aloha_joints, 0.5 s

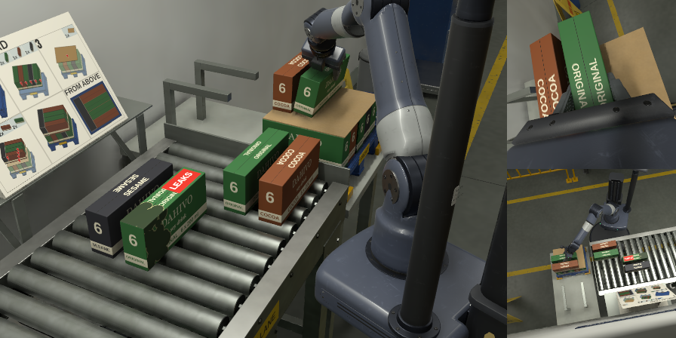R joints 28 46 65 -29 39 64, 613 -375 1038, 32 -52 -79, -93 -33 -16, 58. Torso joints 532. Base. Camera -424 886 1699, 62 -59 -52, -69 -73 0
[0.493, 0.799, 1.132, -0.511, 0.682, 1.109, 0.53, 0.532, 0.000, 0.000, 0.000]

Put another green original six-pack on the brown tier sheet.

[0.493, 0.802, 1.134, -0.503, 0.672, 1.111, 0.67, 0.532, 0.000, 0.000, 0.000]
